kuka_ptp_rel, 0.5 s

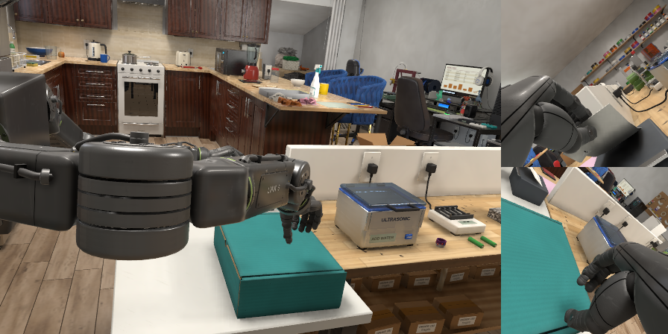R joints 101 45 -110 95 97 -29 1, 600 -109 957, 14 15 -98, 66 72 20, 30, tips 12 18 104, 18 60 105, 3 61 105, -11 61 102, -23 63 92. L joints 12 54 -15 95 -19 -15 74, 626 402 912, 78 1 -63, -63 -3 -78, 0, tips 13 -37 103, 18 -45 105, 3 -46 105, -10 -41 101, -23 -43 92. Torso joints 672. Base. Camera 310 -720 1302, 28 91 -31, 96 -27 9

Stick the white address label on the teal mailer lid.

R: GRIP(29.8)
L: PTP_REL {A1 3.59, A2 3.56, A3 -3.60, A4 1.15, A5 4.47, A6 -2.41, A7 -0.55}
L: GRIP(0.2)
